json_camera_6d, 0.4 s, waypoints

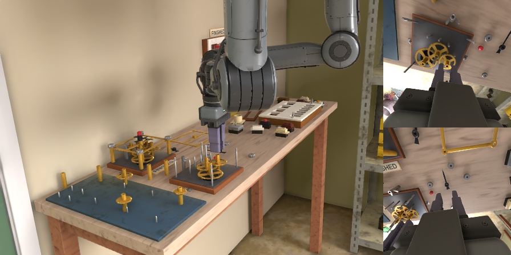R 88 -10 1248, 6 95 29, 56 -27 78, 26. L 73 54 1081, 6 95 30, 47 -29 83, 18. Base. Camera 455, -6 -95 -30
{"right": {"position": [0.088, -0.010, 1.248], "rotation": [-0.829, -0.119, 0.547, 0.557, -0.274, 0.784], "gripper": 0.026}, "left": {"position": [0.073, 0.054, 1.081], "rotation": [-0.882, -0.090, 0.463, 0.468, -0.289, 0.835], "gripper": 0.018}, "base": [0.000, 0.000, 0.000]}

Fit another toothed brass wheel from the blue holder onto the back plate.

{"right": {"position": [0.088, -0.010, 1.248], "rotation": [-0.824, -0.122, 0.553, 0.564, -0.277, 0.778], "gripper": 0.026}, "left": {"position": [0.054, 0.019, 1.067], "rotation": [-0.881, -0.089, 0.464, 0.469, -0.289, 0.835], "gripper": 0.026}, "base": [0.000, 0.000, 0.000]}
